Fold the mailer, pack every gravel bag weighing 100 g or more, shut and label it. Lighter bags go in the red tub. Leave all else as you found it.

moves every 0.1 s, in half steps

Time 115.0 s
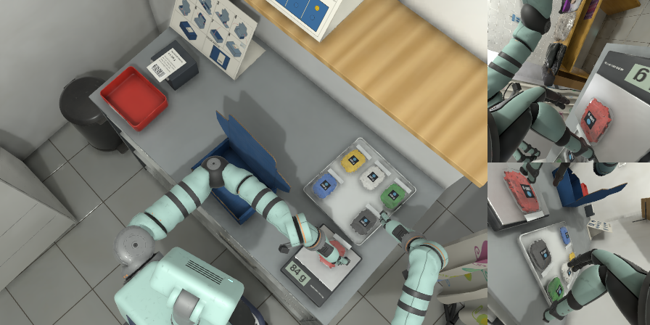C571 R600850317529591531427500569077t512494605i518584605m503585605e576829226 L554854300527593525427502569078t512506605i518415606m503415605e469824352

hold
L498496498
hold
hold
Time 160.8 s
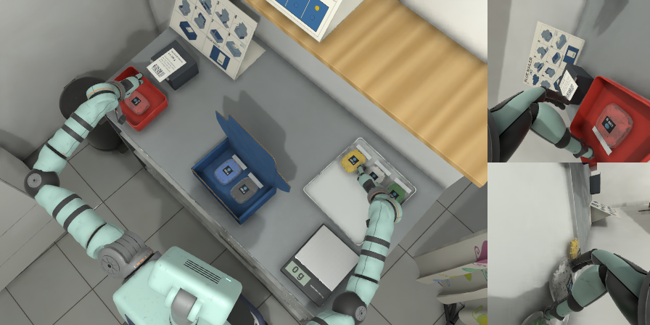C571 R591875360543580541435496576073t512496605i517582606m503583606e560839259 L399848430475593528430503428076t513505604i518417605m503416605e352812340

hold
Rt500505500i500496500m500496500
hold
Ri500496500m500496500
Rt500504500i500496500m500496500
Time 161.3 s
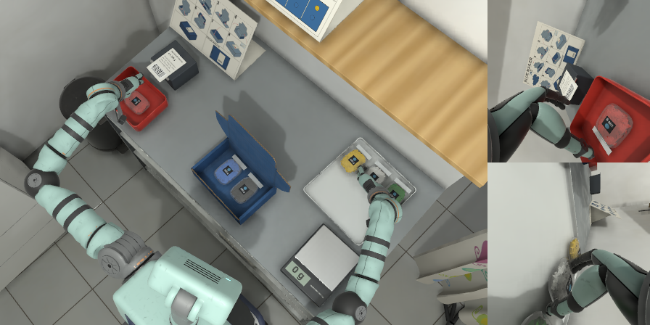C571 R591874360543580541435496576065t512501605i517578606m503579606e560839259 L399848430475593528430503428076t513505604i518417605m503416605e352812340

Rt500504500m500495500
Rt500499500i500501500
Rt500499500m500499500
Rt500508500i500496500m500499499
Rt501517500i500490500m500496499
Rt501522499i500487500m500493499
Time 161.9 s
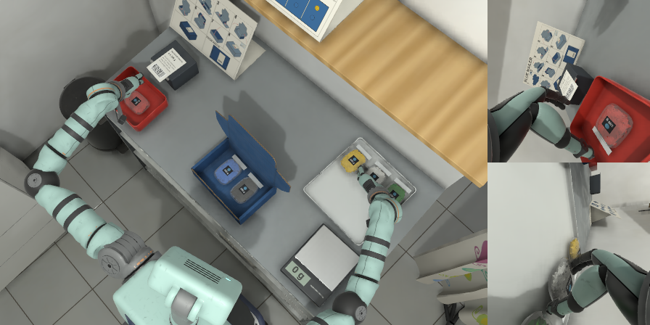C571 R591875360543580541435496576061t512503605i518576605m503576605e560839259 L399848430475593528430503428076t513505604i518417605m503416605e352812340

Rt501520499
Rt501520499i500487500m500491500
hold
hold
R499454496i499487500
